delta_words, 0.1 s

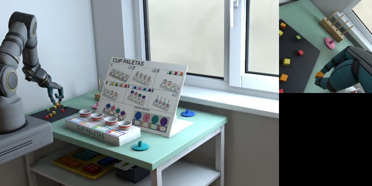R -415 558 1766, 0 100 1, 77 0 64, 2, tips 13 30 104, 13 51 105, 6 37 59. Base. Camera 640, -2 29 96, 100 6 0

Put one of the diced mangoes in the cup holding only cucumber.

R right 53 up 8 near 39 tipnear 1 ccw 2 close 2t500503499i500498499m500500500 B500500500
